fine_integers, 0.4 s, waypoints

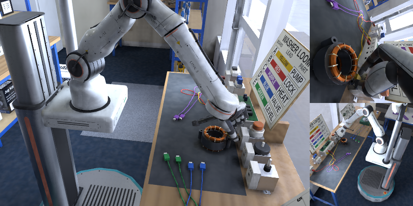R 680 -32 906, 49 5 -87, 0 100 6, 7, tips 24 47 176, 22 86 178, 10 65 89, -14 61 79, -31 60 72. Base. Camera 434 -894 1555, -9 85 -52, 99 12 3
68020,-3180,90616,203,26341,724,700,2424,4716,17622,2218,8642,17772,955,6450,8857,-1406,6124,7927,-3131,5955,7228,0,0,0

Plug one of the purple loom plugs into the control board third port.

65116,-1915,94572,1662,25765,344,1580,2252,3843,17580,2127,9489,17756,955,6448,9453,-1406,6024,8427,-3031,5655,7628,28,-3,0
